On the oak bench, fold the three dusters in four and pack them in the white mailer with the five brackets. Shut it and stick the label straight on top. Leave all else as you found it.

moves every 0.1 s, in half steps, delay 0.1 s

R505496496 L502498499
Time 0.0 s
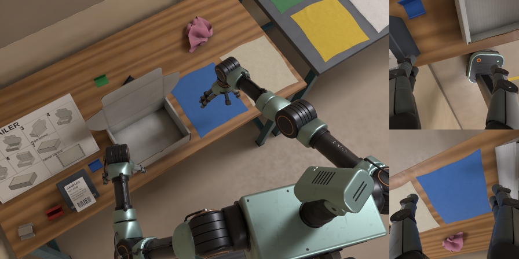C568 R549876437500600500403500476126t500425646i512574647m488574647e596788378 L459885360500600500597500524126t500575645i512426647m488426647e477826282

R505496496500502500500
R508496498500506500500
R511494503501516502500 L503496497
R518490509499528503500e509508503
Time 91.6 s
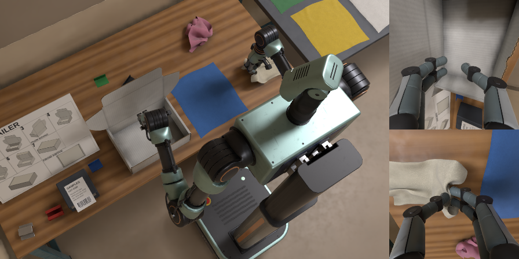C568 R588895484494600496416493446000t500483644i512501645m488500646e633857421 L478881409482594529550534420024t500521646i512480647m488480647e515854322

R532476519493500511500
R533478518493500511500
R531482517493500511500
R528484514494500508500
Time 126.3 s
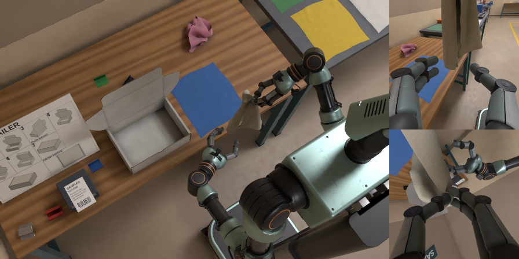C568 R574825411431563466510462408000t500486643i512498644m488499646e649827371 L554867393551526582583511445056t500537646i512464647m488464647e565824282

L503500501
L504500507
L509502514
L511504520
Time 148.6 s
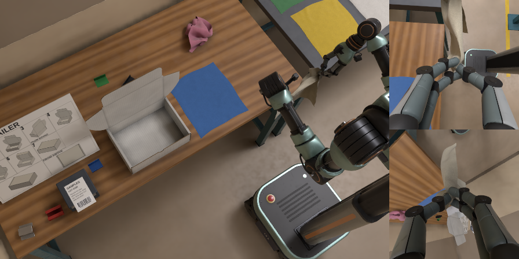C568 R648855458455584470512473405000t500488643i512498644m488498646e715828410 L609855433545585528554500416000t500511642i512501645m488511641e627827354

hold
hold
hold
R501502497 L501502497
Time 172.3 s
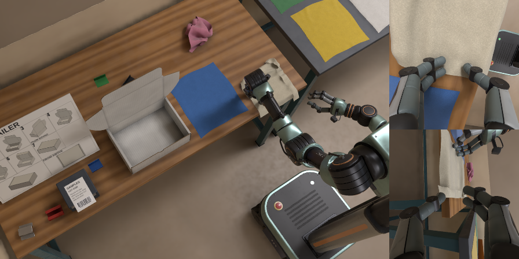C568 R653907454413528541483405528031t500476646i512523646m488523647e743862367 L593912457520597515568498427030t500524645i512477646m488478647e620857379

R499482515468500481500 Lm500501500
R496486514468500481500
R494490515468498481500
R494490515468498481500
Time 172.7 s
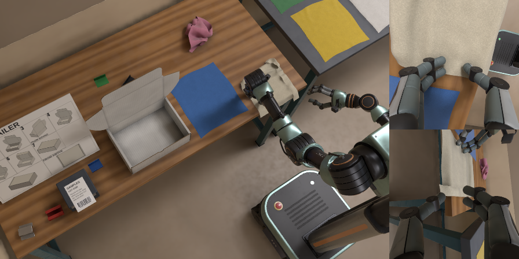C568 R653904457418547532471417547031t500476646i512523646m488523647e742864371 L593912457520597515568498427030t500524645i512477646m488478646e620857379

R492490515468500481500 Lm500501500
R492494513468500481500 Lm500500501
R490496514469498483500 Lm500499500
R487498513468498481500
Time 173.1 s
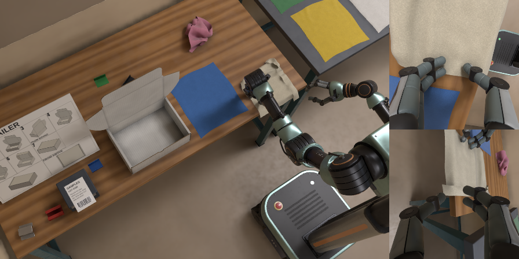C568 R651903460425563519460434564031t500476646i512523646m488523647e737867380 L593912457520597515568498427030t500524645i512477646m488478646e620857379

R483498512468498481500
R478498511470500480500 Lm500500501
R477502512471498482500
R472504511469498483500 L503502495
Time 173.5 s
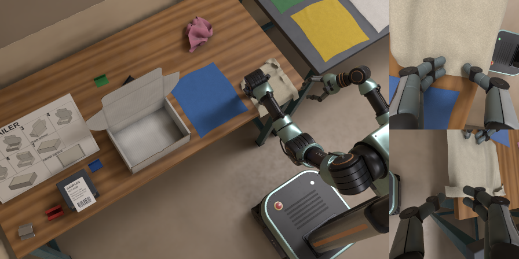C568 R648904462434575503452456576031t500476646i512523646m488523647e729870392 L593912457520597515568497427030t500524645i512477646m488478646e620857379

R471504509468498481500 Lm500499501
R469506508468498481500
R467508509471498482500
R466508507474500483500
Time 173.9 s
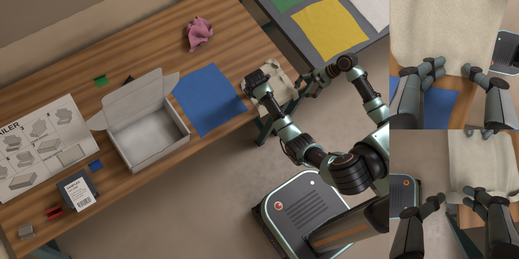C568 R642906464445582483447481583031t500476646i512523646m488523647e718869406 L593912457520597515568497427030t500524645i512477646m488477646e620857378

R470508506476500485500
R480506502484500489500
R488502502489500493500
R494500500
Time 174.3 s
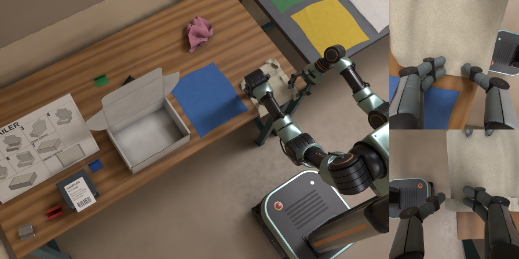C568 R636907465453583471446499584031t500476646i512523646m488523647e709866416 L593912457520597515568497427030t500524645i512477646m488478646e620857378

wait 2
Lm500499501
hold
R501502497
R501506497
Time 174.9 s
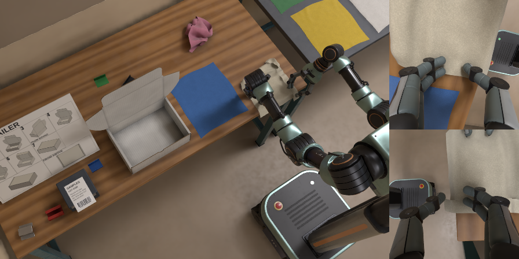C568 R636908466453583470446500584031t500476646i512523646m488523647e708865417 L594912457520597515568497427030t500524645i512477646m488477647e620857378

R501510497
R501514497500498500500 Lm500498501
R501514497
R502508499
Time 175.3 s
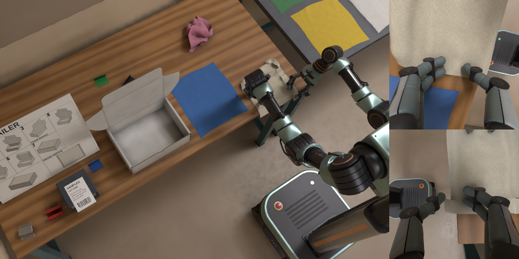C568 R636910465453583469445500584031t500476646i512523646m488523647e708865417 L594912457520597515568497427030t500524645i512477646m488477647e620857378

hold
R501500497
hold
hold
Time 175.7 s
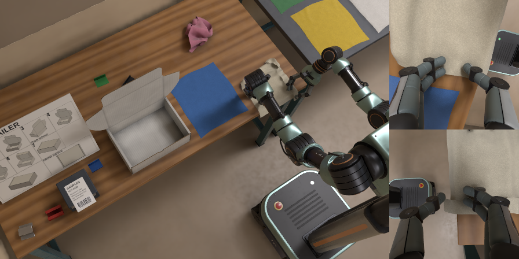C568 R636911465453583469445500584031t500476646i512523646m488523647e708865417 L594912457520597515568497427030t500524645i512477646m488477647e620857378

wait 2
R500500500
R500502500
hold
R502500499
R504500501
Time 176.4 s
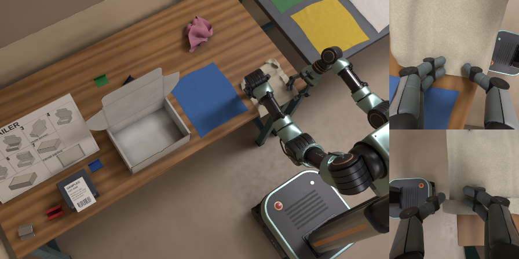C568 R636912465453583469445500584031t500476646i512523646m488523647e708865417 L594912457520597515568497427030t500524645i512477646m488477647e620857378

R509502503
R513502506
R516500510
R519500513
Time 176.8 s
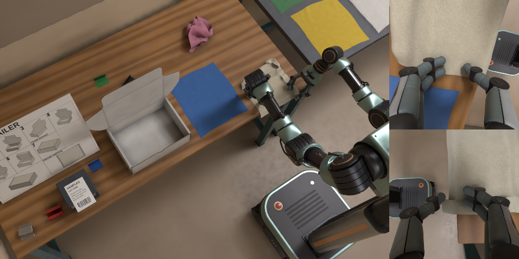C568 R637912466453583470445500584030t500476646i512523646m488523647e710865418 L594912457520597515568497427030t500524645i512477646m488477647e620857378

R521500514
R521500514
R521500514
R521500514
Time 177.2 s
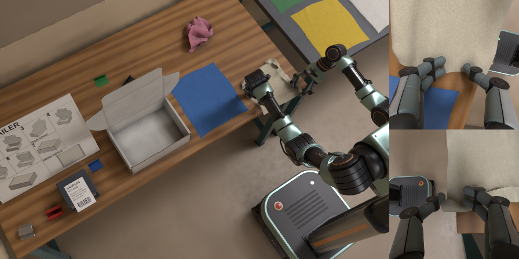C568 R641912469453583470445500584030t500476646i512523646m488523646e713866420 L594912457520597515568497427030t500524645i512477646m488477647e620857378

R524500515
R521500514
R521500514
R518500511
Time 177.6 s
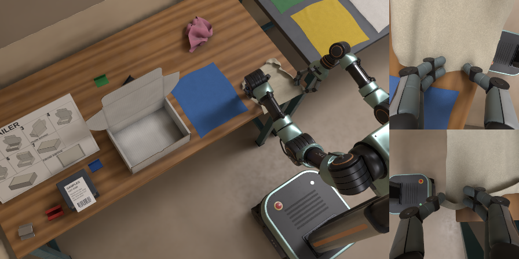C568 R646912473453583470445500584030t500476646i512523646m488523647e717866424 L594912457520597515568497427030t500524645i512477646m488477647e620857378

R516500510
R513500508
R511500507
R508500504
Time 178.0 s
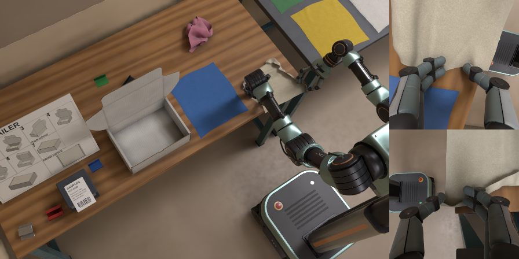C568 R649912474453583469445500584031t500476646i512523646m488523647e719866425 L594912457520597515568497427030t500524645i512477646m488477647e620857378

hold
L501504496499500498500
hold
hold
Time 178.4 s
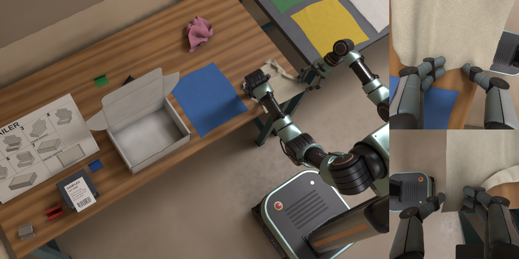C568 R650912475453583470445500584030t500476646i512523646m488523646e720866426 L594912457520597516568497427030t500524645i512477646m488477647e620857378

L504504492499500498500
L505506490501500496500
L508506485503500495500
L509506482502500493500m500499500
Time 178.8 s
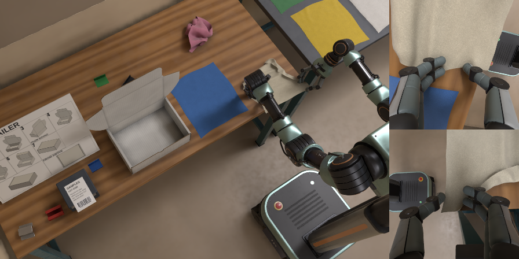C568 R650912475453583470445500584030t500476646i512523646m488523646e720866426 L594912457522596517568497427031t500524645i512477646m488475647e620858377

L511508482m500501500
L508508485500500494500
L506508487500500494500m500503500
L504506488500500494500
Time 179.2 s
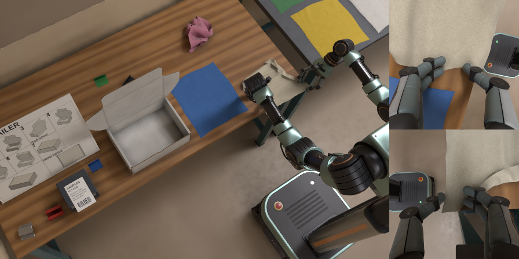C568 R650912475453583470445500584030t500476646i512523646m488523646e720866426 L595912455524595519568497427032t500524645i512477646m488474647e621859375

R501492496 L502498487m500504500
R501482496 L498488486497500499500m500504500
R501472491503500503500 L492476484503500501500m500503500
R503470489509500508500 L491468478508502504500m500501500
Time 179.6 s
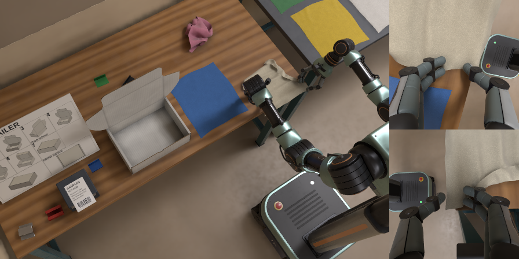C568 R650911475454583469445500584031t500476646i512523646m488523647e720866425 L595911453526595518568496426030t500524645i512477646m488477647e620860373

R508476485518502511500 L495472472516504510500m500499500
R513486483524502515500 L501482470523506518500
R517492480527502518500 L506490467526506521500
R517492482529500518500 L508492466528508520500
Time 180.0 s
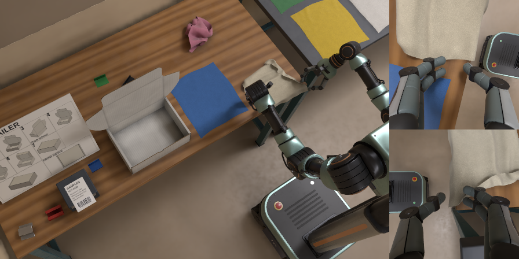C568 R651906473447582480447486583031t500476646i512523646m488523647e725868418 L594906448519594528566509425030t500524645i512477646m488477647e624864365

R515494482529500518500 L510494465529508518500
R517496482529502518500 L512496465530508520500
R519498481529502518500 L512496465530506520500
R520496483529502518500 L514496466529506518500
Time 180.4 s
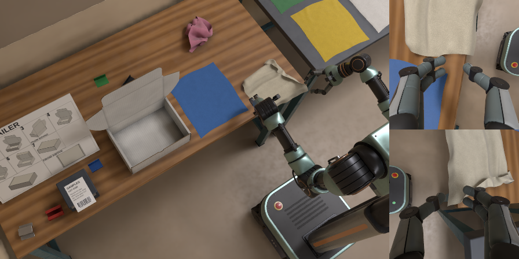C568 R654905469437577497450463578031t500476646i512523646m488523647e735870406 L595905442508588546559533426030t500524645i512477646m488477647e634869350

R520498483529500518500 L516498465531508517500
R518498484529500518500 L515498468532508519500
R517500486529502518500 L513500470530508520500
R517502488529502518500 L515502474529506518500
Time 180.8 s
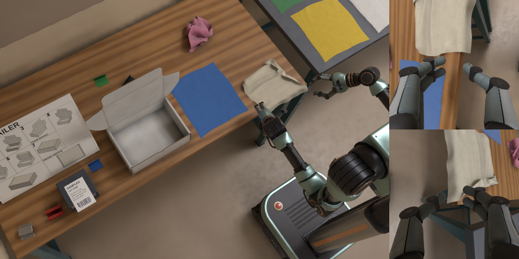C568 R658904466428568513457441568031t500476646i512523646m488523647e746869394 L598904435500576565549556433030t500524645i512477646m488477647e643869333

R517504488529502518500 L519504475531508517500
R517504488529502518500 L520506479531508517500
R517510488529502518500 L522510478531508517500
R518512490529502518500 L525514481531508517500
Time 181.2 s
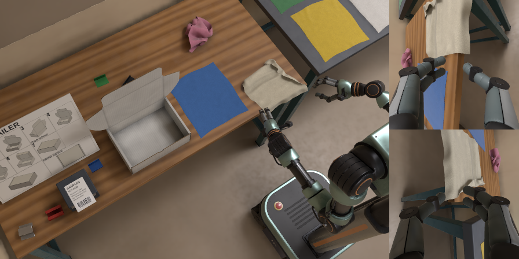C568 R661905464419552528468421552031t500476646i512523646m488523647e755865383 L602905430495558581535577447030t500525645i512477646m488477647e650866316

R516516492529500518500 L527518485531508517500
R517522494529500518500 L528522489531508517500
R514522498526502517500 L523522494528508516500
R512522498526502515500 L518524498528508516500
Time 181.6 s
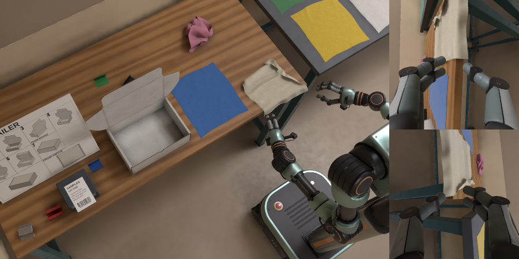C568 R664908463414537536477410537031t500476646i512523646m488523647e758863380 L607908428494541591524589462030t500525645i512477646m488477647e652863311

R507526502523502513500 L515530506526506515500
R503534510523502513500 L513536513523506513500
R500534513518500511500 L508534518520504510500
R499526511513500508500 L505524515515504508500
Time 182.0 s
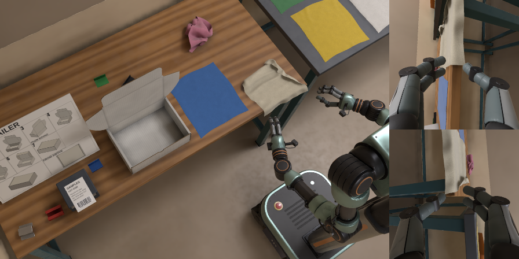C568 R666915464412519543488403520031t500476646i512523646m488523647e754864382 L611915429496521598512597480030t500525645i512477646m488477647e650865315

R498514507508500504500 L503512510508502506500
L501504502
hold
hold
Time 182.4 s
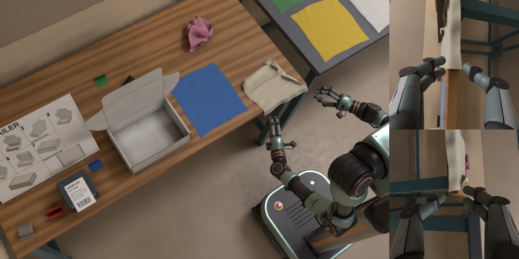C568 R666918466411515544491402515031t500476646i512523646m488523647e753865383 L611918431496516599509598485030t500525645i512477646m488477647e649866317

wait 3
L500500500
hold
hold
Rt500499500m500501500 Lt500501500i500498500m500499500
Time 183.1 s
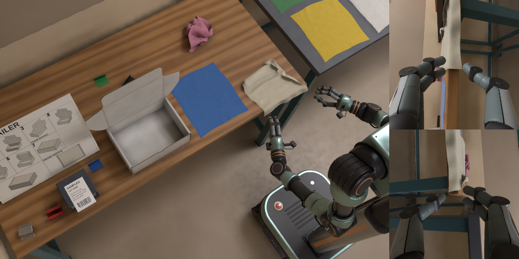C568 R666917466411515544491402515031t500476646i512523646m488523647e753865383 L611918431496516599509598485030t500525645i512477646m488477647e649866317

R497500499503500501500t500491500i500509500m500509500 L499500503t500509500i500490500m500491500
R494502500503500503500t500490500m500510500 L499502504503500501500m500490500
R488506502506500504500i500508500 L499506509508500504500t500508500
R485508505508500506500 L498510513510500505500
R481510506510502505500 L497512518513500506500
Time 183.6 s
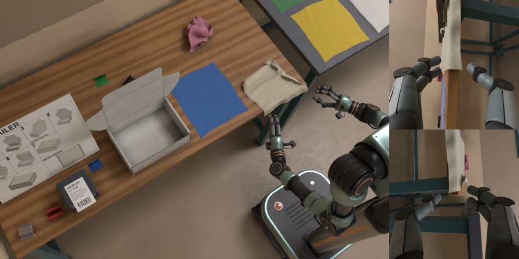C568 R665918466411513544492401513048t500467646i512531646m488532647e751866384 L611919432496514599508599487047t500533646i512469646m488468647e648867318

R478510505511502507500 L496510520513500508500
R477506507511500507500 L494506521511500507500
R476504510511500507500 L495502523508500506500
R475500513 L495500525
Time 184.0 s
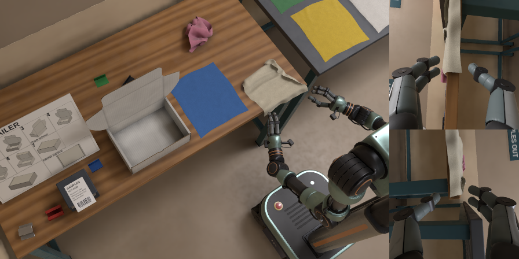C568 R660920468411504546498400505050t500466646i512533646m488533647e744868389 L609921437495504600503600496050t500534645i512468646m488467647e644869326

R473498513 L495500529
R473498515 L494498527
R475500514 L495498523
R480498511 L496496514
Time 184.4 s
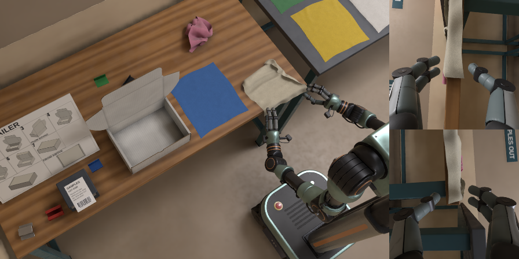C568 R654920471411502546499400503050t500466646i512533646m488533647e739869392 L608921443495503600502600498050t500534645i512467646m488467647e642869331

R487496506 L499492504
R496488501 L501484497
R501478497 L504474494
R504472494 L504470494
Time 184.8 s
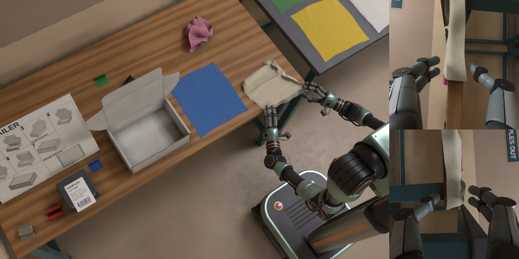C568 R652920472411502546499400503050t500466646i512533646m488533647e738870392 L608919444495503600502600497050t500534645i512467646m488467647e643869331

R504470494 L503472495
R504474494 L503478495
R503476497 L503480495
R503484497 L503486495
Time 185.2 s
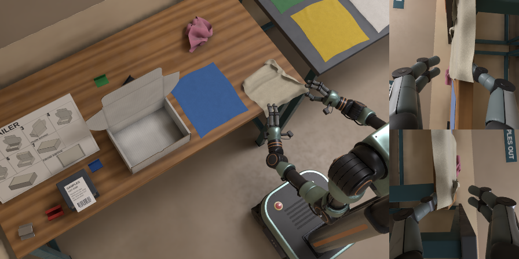C568 R652914472411503546499400503050t500466646i512533646m488533647e740869389 L609914443495503600502600497050t500534645i512467646m488467647e645869328

R501490497 L503490497
hold
R499496498
hold
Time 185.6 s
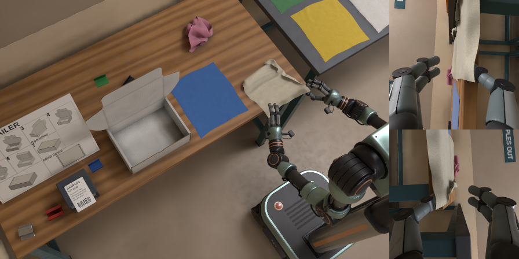C568 R653912471411503546499400503050t500466646i512533646m488533647e741869388 L609912443495503600502600497050t500534645i512467646m488467647e647868327

hold
Rt500504500i500496500m500496500 Lt500496500i500504500m500504500
Rt500505500i500495500m500495500 Lt500495500i500505500m500505500
Rt500505500m500495500 Lt500495500m500505500
Rt500506500i500495500m500495500 Lt500495500i500505500m500505500
Rt500506500i500495500m500495500 Lt500495500i500505500m500505500
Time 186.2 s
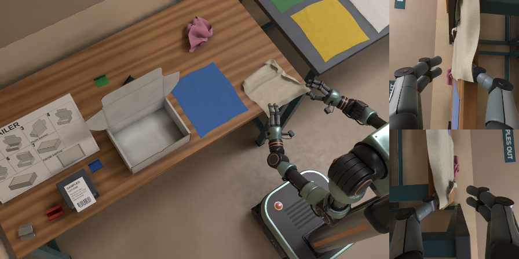C568 R653912471411503546499400503041t500471646i512528646m488529647e741869387 L609912443495503600502600497041t500530646i512472646m488471647e647868327

Rt500506500i500495500m500495500 Lt500495500m500505500
Rt500506500i500495500m500495500 Lt500495500i500504500m500505500
Rt500506500i500495500m500495500 Lt500495500i500504500m500505500
Rt500506500i500495500m500495500 Lt500495500i500504500m500505500
